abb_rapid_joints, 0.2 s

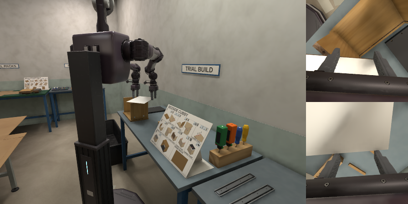R joints 90 -1 -126 42 -65 24 48, 620 -84 229, 0 -3 -100, 100 1 0, 70. L joints 89 5 -118 45 -69 17 45, 617 114 230, 0 4 -100, 100 1 0, 70. Torso joints 923. Base. Camera -732 -642 556, 89 37 -24, 39 -92 0
T_ROB_R: MoveAbsJ [89.8,-1.3,-125.8,41.9,-65.4,24.3,48.0], vmax, fine, tool0;
T_ROB_R: g_MoveTo 70.0;
T_ROB_L: MoveAbsJ [88.6,5.2,-118.3,45.4,-69.1,16.7,44.6], vmax, fine, tool0;
T_ROB_L: g_MoveTo 69.9;
Set_torso [923.1];
Set_base [0.0,0.0,0.0];

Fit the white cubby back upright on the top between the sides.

T_ROB_R: MoveAbsJ [89.3,-2.4,-126.0,39.9,-64.8,25.8,47.3], vmax, fine, tool0;
T_ROB_L: MoveAbsJ [88.2,4.3,-118.3,43.8,-68.6,18.1,43.7], vmax, fine, tool0;
T_ROB_L: g_MoveTo 69.8;
Set_base [-20.6,-17.4,2.6];
